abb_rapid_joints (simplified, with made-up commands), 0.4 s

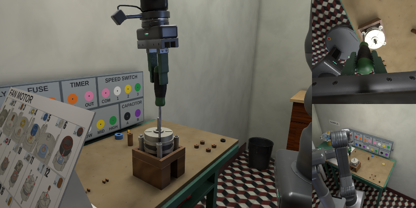R joints -26 20 87 -3 77 150, 466 118 312, -4 -7 -100, 84 -55 1, 32. Torso joints 503. Base. Camera 243 608 381, 41 -88 -24, -91 -42 -1
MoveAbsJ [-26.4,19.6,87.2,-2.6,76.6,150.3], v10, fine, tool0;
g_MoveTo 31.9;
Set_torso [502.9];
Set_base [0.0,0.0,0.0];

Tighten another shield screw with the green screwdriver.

MoveAbsJ [-27.2,17.9,88.8,-4.4,74.1,115.0], v20, fine, tool0;
g_MoveTo 22.9;
Set_base [-0.1,-0.1,0.0];
